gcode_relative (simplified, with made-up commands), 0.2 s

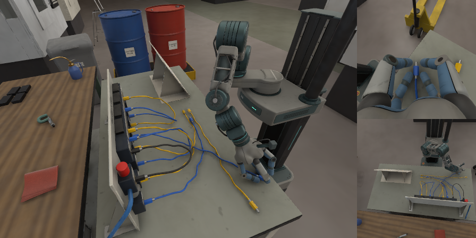R 321 385 30, -38 50 -78, 89 -1 -45, 34, tips 0 -26 157, 26 0 157, 0 27 157, -26 0 157. Base. Camera 693 653 632, -18 -74 -65, -96 28 -6

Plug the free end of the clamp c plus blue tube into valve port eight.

G91 G1 X0.0 Y0.0 Z0.0 A0.0 B0.0 C0.0 S31.6
M100 (thumb) 0.0 2.8 0.3
M100 (index) -2.5 0.0 0.0
M100 (middle) 0.0 -2.7 -0.2
M100 (ring) 2.0 0.0 0.0
